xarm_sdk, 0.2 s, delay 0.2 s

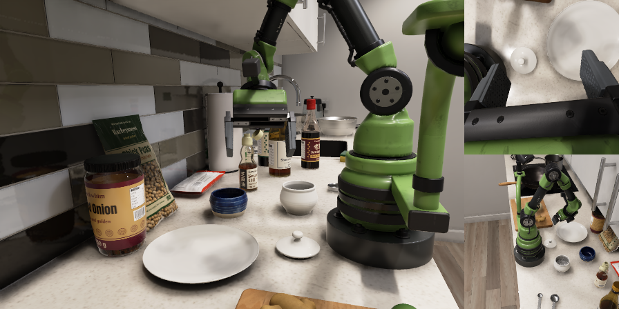R 199 74 190, -15 53 -83, 95 32 4, 94. Camera 64 587 286, 34 -92 -20, -94 -33 -4
arm.set_servo_cartesian([199.2, 73.6, 190.0, 177.4, -33.4, 110.3])
arm.set_gripper_position(850)

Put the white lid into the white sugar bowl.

arm.set_servo_cartesian([165.8, 78.1, 156.4, 178.4, -29.2, 139.7])
